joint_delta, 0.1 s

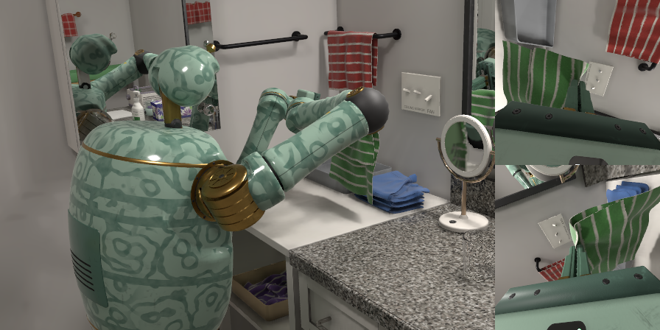R joints 128 18 -107 107 61 -86 42, 634 -15 1132, 95 11 -29, -30 9 -95, 2. L joints 62 -4 -18 108 24 -107 -45, 667 125 1132, 95 0 -30, 30 -8 95, 2. Torso joints 246. Base. Camera -495 -1183 1508, 53 80 -28, 82 -57 -7

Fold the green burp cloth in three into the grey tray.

R499498500497499501499498 L500502501498500503500503 B507501508
